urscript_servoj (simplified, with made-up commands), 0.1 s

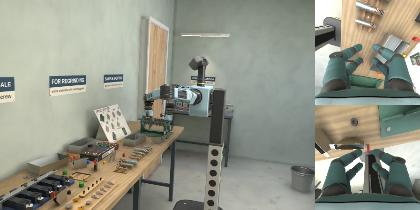R joints 93 17 -111 120 -98 72 25, 301 -6 100, 0 0 -100, -19 -98 0, 22, tips 18 -19 131, 19 19 131, -19 19 131, -19 -19 131. L joints 116 65 -124 121 -86 75 70, 406 257 169, 0 0 -100, 96 29 0, 22, tips 19 19 131, 19 -19 131, -19 -19 131, -19 19 131. Torso joints 779. Base. Camera -247 2139 623, 29 -95 -14, -95 -30 5
right: servoj([1.6177, 0.3021, -1.9290, 2.1000, -1.7130, 1.2548, 0.4379])
right: rq_move(204)
right: set_thumb([0.018, -0.019, 0.131])
right: set_index([0.019, 0.019, 0.131])
right: set_middle([-0.019, 0.019, 0.131])
right: set_ring([-0.019, -0.019, 0.131])
left: servoj([2.0221, 1.1294, -2.1641, 2.1182, -1.5076, 1.3174, 1.2145])
left: rq_move(205)
left: set_thumb([0.019, 0.019, 0.131])
left: set_index([0.019, -0.019, 0.131])
left: set_middle([-0.019, -0.019, 0.131])
left: set_ring([-0.019, 0.019, 0.131])
set_torso([0.779])
set_base([0.000, 0.000, 0.0000])

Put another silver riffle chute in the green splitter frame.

right: servoj([1.6183, 0.3093, -1.9316, 2.1043, -1.7153, 1.2533, 0.4354])
right: set_index([0.019, 0.020, 0.131])
right: set_middle([-0.019, 0.018, 0.131])
right: set_ring([-0.019, -0.018, 0.131])
left: servoj([2.0206, 1.1219, -2.1619, 2.1165, -1.5052, 1.3160, 1.2197])
set_base([0.000, 0.000, -0.0004])
